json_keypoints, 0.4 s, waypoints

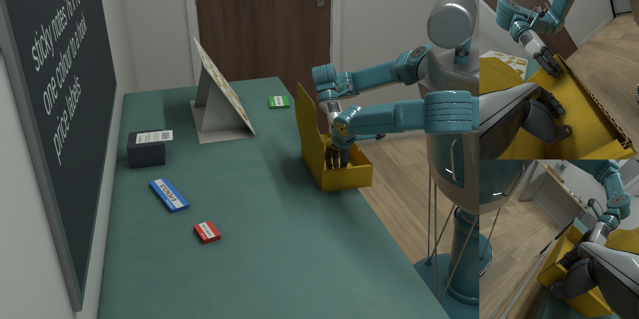R 459 -109 848, 1 6 -100, 5 100 6, 22, tips 14 30 125, 21 67 126, 4 68 126. L 505 37 837, 0 2 -100, -12 99 2, 24, tips 15 -27 124, 21 -65 125, 4 -67 125. Base. Camera 940 1329 1582, -11 -88 -46, -99 15 -6
{"right": {"points": [457.6, -116.0, 967.8, 457.7, -130.0, 846.8, 459.9, -87.9, 849.3], "thumb": [14.0, 30.4, 125.1], "index": [21.2, 67.2, 125.9], "middle": [4.0, 68.1, 125.8]}, "left": {"points": [504.3, 34.8, 957.2, 502.0, 59.0, 837.7, 507.1, 15.3, 836.8], "thumb": [15.3, -26.6, 124.3], "index": [20.6, -64.5, 124.7], "middle": [3.9, -66.6, 125.0]}, "base": [0.0, 0.0, 0.000]}

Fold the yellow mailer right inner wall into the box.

{"right": {"points": [459.0, -121.6, 966.6, 459.0, -124.7, 846.3, 460.0, -104.8, 847.4], "thumb": [19.1, 61.5, 111.5], "index": [20.2, 45.4, 117.7], "middle": [4.9, 55.5, 120.5]}, "left": {"points": [505.6, 34.6, 943.2, 501.4, 66.5, 824.6, 507.8, 13.3, 822.1], "thumb": [15.4, -26.5, 124.2], "index": [21.6, -83.0, 127.7], "middle": [3.3, -67.2, 126.3]}, "base": [0.0, 0.2, 0.000]}
